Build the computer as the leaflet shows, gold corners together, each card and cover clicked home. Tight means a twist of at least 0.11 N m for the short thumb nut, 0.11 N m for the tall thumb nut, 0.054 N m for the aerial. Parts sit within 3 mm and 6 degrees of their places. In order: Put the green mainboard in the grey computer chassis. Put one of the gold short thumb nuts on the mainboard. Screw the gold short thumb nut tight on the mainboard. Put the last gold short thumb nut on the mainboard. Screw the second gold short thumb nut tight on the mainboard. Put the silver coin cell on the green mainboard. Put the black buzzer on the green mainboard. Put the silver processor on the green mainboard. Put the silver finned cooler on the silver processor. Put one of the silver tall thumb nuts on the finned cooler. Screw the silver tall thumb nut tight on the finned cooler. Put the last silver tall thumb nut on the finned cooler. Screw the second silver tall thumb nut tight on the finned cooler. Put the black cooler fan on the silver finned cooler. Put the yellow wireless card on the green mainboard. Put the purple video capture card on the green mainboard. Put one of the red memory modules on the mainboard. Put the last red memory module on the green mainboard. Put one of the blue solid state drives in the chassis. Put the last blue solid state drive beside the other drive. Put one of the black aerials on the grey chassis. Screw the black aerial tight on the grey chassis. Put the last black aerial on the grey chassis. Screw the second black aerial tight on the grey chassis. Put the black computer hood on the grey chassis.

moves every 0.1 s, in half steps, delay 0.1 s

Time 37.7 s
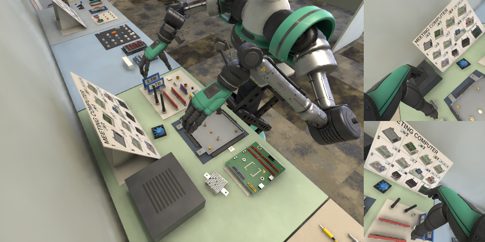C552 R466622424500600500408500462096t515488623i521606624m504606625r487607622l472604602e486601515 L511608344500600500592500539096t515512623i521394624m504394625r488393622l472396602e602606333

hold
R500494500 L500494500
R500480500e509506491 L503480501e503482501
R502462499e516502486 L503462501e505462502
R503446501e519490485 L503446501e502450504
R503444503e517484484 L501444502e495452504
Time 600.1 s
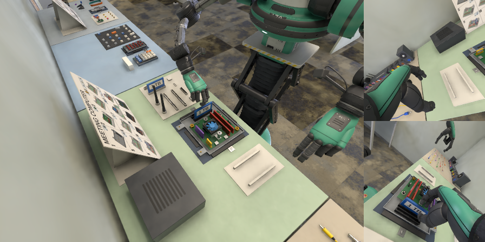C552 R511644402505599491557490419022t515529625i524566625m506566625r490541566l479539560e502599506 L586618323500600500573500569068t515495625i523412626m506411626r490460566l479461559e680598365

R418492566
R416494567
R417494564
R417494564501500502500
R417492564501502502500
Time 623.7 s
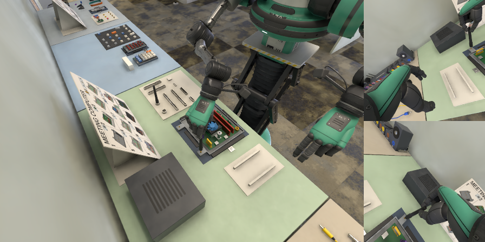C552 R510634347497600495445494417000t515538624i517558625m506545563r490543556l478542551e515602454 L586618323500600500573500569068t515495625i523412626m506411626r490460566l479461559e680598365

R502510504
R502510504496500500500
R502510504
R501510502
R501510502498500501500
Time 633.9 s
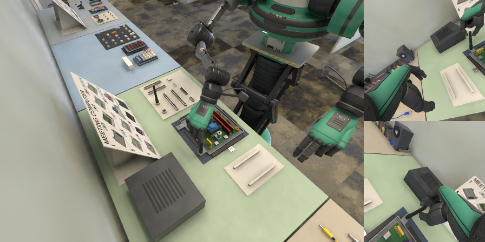C552 R511639348496600491445491417004t510534625i523561625m506545569r490542562l479541556e515605457 L586618323500600500573500569068t516495625i523412626m506411626r490460566l479461559e680598365

Rt505509499i498491498
Rt509511498i495489497
Rt510507499i496493498
Ri496494498
Rt509506498
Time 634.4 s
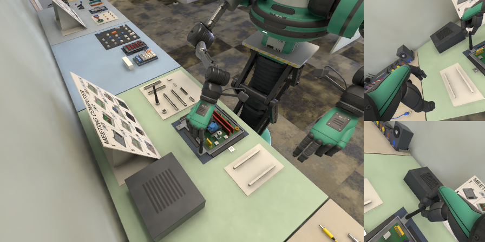C552 R511639348496600491445491417000t508541624i525554625m506545569r490542562l479541556e515605457 L586618323500600500573500569068t515495625i523412626m506411626r490460566l479461559e680598365

Ri496493497
Rt509508496
Rt510510496i497492496
Ri497491496
hold
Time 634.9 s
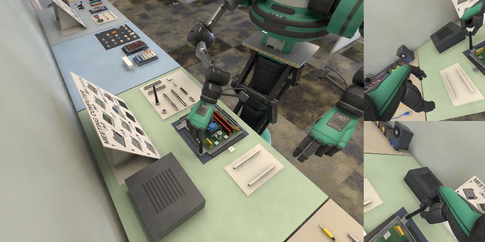C552 R510639348496600491445491417000t511538624i520556625m506545569r490542562l479541556e515605457 L586618323500600500573500569068t516495625i523412626m506411626r490460566l479461559e680598365

hold
Rt504500500i499501500
Rt503497500i499504500
Rt503496500i499505500
Rt500497500i501504500
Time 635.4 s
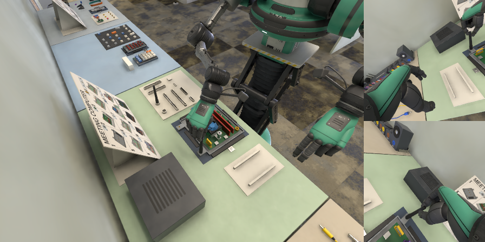C552 R510639348496600491445491417002t516535625i516559625m506545569r490542562l479541556e515605457 L585618323500600500573500569068t515495625i523412626m506411626r490460566l479461559e680598365

Rt494499500i506502500
Rt489503500i510498500
Rt489505500i510495500
Rt494507499i505494499
Rt501508499i499492499
